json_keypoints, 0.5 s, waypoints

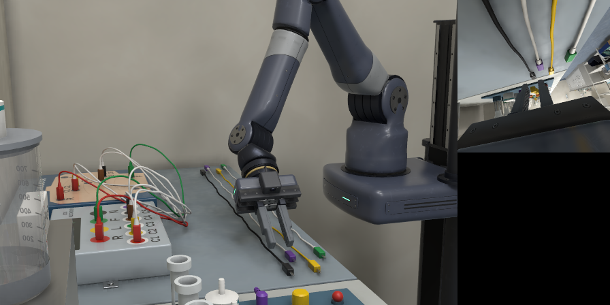R 421 344 904, 0 79 -62, -100 0 0, 21. Base. Camera 718 1206 1237, -23 -95 -20, -97 24 -2
{"arm": {"points": [420.9, 249.2, 977.5, 441.6, 343.8, 903.7, 400.8, 343.9, 903.8]}, "base": [0.0, 0.0, 0.000]}

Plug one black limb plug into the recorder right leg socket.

{"arm": {"points": [420.5, 283.2, 948.9, 441.2, 377.8, 875.1, 400.4, 377.9, 875.1]}, "base": [0.0, 0.1, 0.000]}
